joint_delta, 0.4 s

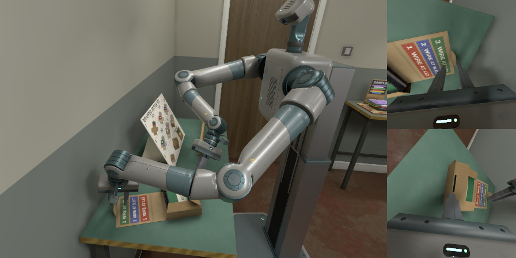R joints 79 2 -116 116 27 -63 29, 452 193 59, 37 50 -78, 85 16 51, 0. L joints 49 32 -38 66 -112 81 114, 746 281 32, 17 -40 -90, 98 18 10, 36. Torso joints 779. Base. Camera 540 1001 670, -8 -91 -42, -100 7 5

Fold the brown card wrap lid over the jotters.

R496499496487507509496500 L504499495487522539514499 B500500500
